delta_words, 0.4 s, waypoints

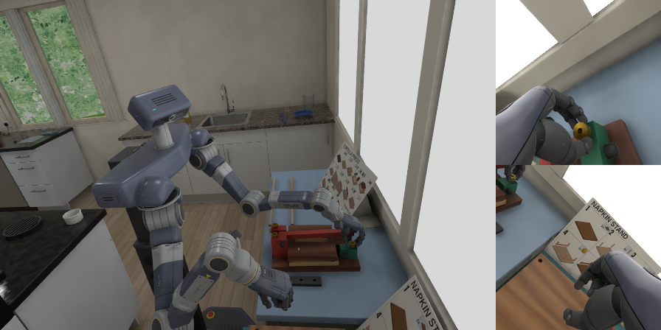R -7 644 494, 0 100 0, 100 0 4, 18, tips 15 24 125, 16 69 125, 7 44 74, -10 40 66, -22 39 59. L 303 787 834, 0 100 0, -100 0 -7, 18, tips 18 -32 124, 24 -64 125, 7 -65 125, -10 -40 63, -21 -39 57. Base. Camera 887, -6 43 90, 99 13 0

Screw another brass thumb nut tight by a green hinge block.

R near 1 close 1t500499500i500500500m500500500r500500500l500500500 L right 1 up 1 away 1 cw 47 close 15t499493498i500505499m499504499r500500498l501499498 B500500500
